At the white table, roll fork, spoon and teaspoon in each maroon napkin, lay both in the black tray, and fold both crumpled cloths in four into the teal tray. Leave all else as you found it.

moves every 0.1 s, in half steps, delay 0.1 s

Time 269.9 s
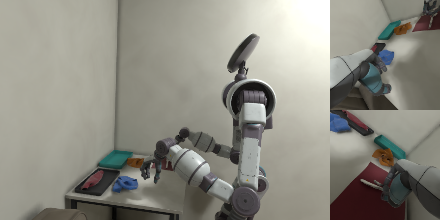C508 R516659688500600501401500512000t524546633i528567636m508554583e649637666 L489640554500600500573500432048t521476653i530408654m506407654e593623472

hold
R499520498
R499536498
R499536498
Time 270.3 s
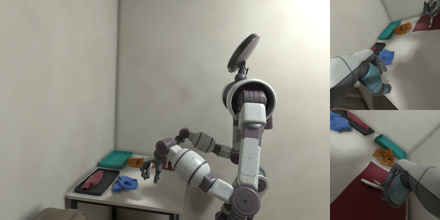C508 R516664688500600500401500512000t524546633i528567636m508554583e650637665 L489640554500600500573500432048t521476653i530408654m506407654e593623472

R499522498
R500514500498500501500
R500512500
R500508500
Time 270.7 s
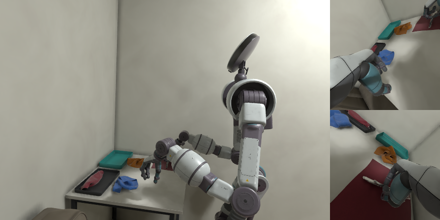C508 R516667688500600500401500513000t524546633i528567636m508554583e651637665 L489640554500600500573500432048t521476653i530408654m506407654e593623472

hold
R500500500
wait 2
Rt501502499i500498499
Rt501500500i500499500
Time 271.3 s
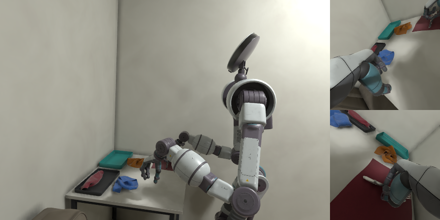C508 R516668688500600500401500513000t524546633i528567636m508554583e651637664 L489640554500600500573500432048t521476653i530408654m506407654e593623472

Rt500499500i500501500
hold
Rt500498500i500502500
Rt500498500i500502500
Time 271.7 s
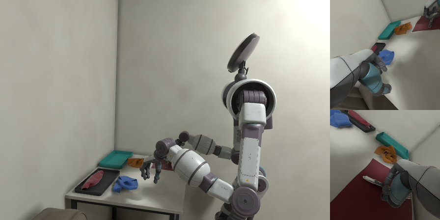C508 R516668688500600500401500513000t525545634i528568636m508554583e651637664 L489640554500600500573500432048t521476653i530408654m506407654e593623472

Rt500495500i500505500m500500501
Rt500492500i499510500m500500505
Rm500500507
Rt500496500m500500507
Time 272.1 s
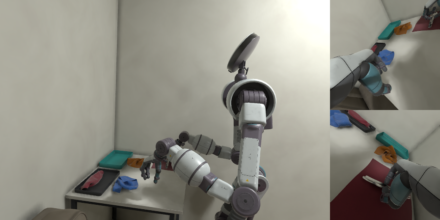C508 R516668688500600500401500513006t525538634i527576636m508554588e651637664 L489640554500600500573500432048t521476653i530408654m506407654e593623472

Rt500499500
Ri499501499m500500503
R500496500
R500486500
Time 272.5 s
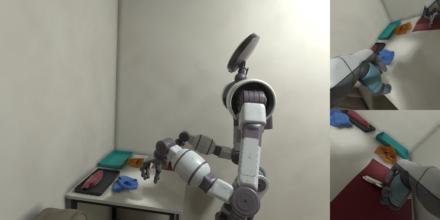C508 R516667688500600500401500513009t524537633i526579635m508554592e651637665 L489640554500600500573500432048t521476653i530408654m506407654e593623472

R498468491
R495446473
R494446450
R494466431502502499500e492504494
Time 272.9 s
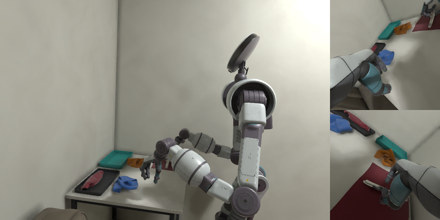C508 R515658683499600500401499512009t524537633i526579635m508554593e649637664 L489640554500600500573500432048t521476653i530408654m506407654e593623472

R494488421e499502498
R492494420500502500500e496506483
R494494437
R498498467
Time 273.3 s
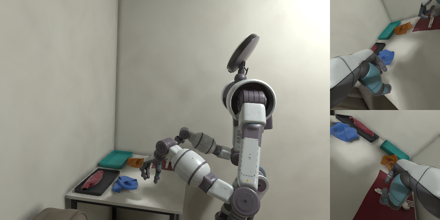C508 R514656668500600500401500514009t524537633i526579635m508554593e648638660 L489640554500600500573500432048t521476653i530408654m506407654e593624472

hold
hold
hold
hold
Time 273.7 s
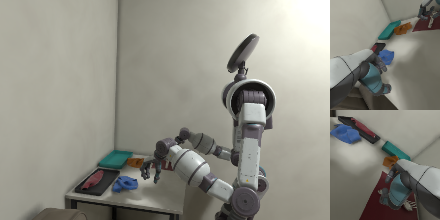C508 R514656667500600500401500514009t524537633i526579635m508554593e648639660 L489640554500600500573500432048t521476653i530408654m506407654e593624472

hold
Rt500497505i499504506m500500505
Rt500483515i497521517m499502523
Rt501464520i499538519m498527550
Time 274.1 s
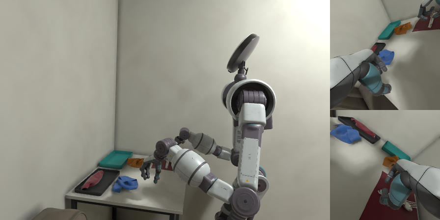C508 R514656667500600500401500514016t524533639i525585643m508553600e648639660 L489640554500600500573500432048t521476653i530408654m506407654e593624472

Rt500461515i503542511m497567555
Rt499467505i505526503m498565538
Rt496481498i505513499m500546513
Ri503505499m500522500
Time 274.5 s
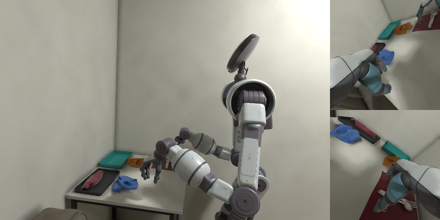C508 R514656667500600500401500514112t523490653i528627654m506619655e648639660 L489640554500600500573500432048t521476653i530408654m506407654e593624472

Rm500511499
hold
Rt500499500m500503500
hold
hold
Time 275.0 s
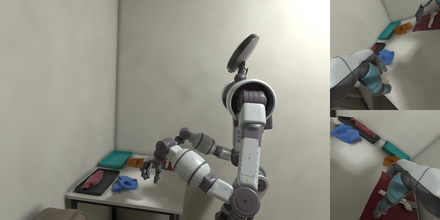C508 R514656667500600500401500514119t521486652i530629654m506630655e648639660 L489640554500600500573500432048t521476653i530408654m506407654e593624472

R500530494e518494511
R503554492500502503500e531492508
R505546493e527494501
R502518496500500503500e512500495
